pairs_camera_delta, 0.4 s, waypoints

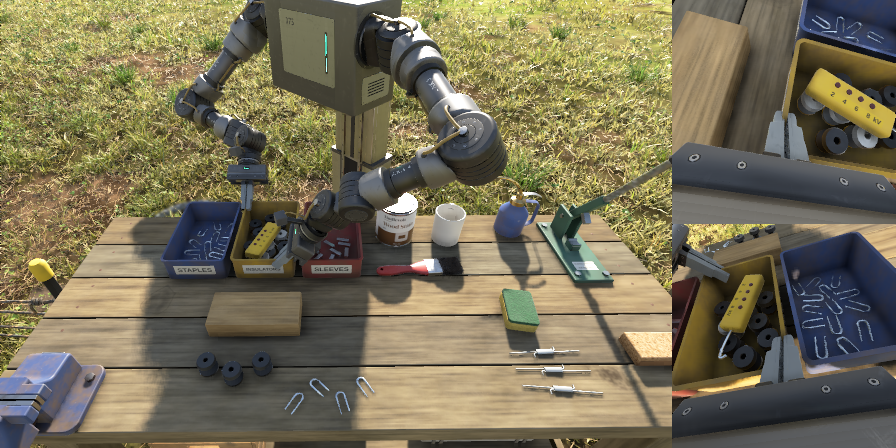R -257 -51 1054, 1 97 -26, -100 1 0, 2. L -141 93 901, -64 59 49, -1 -64 77, 3. Camera 711, 0 -77 -64

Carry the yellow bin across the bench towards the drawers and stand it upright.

R: position x=+8 y=-54 z=-62 rotation rx=+0.1 ry=-0.2 rz=-0.1 grip=-2 | L: position x=+8 y=-55 z=-62 rotation rx=-0.1 ry=+0.0 rz=-0.1 grip=-2
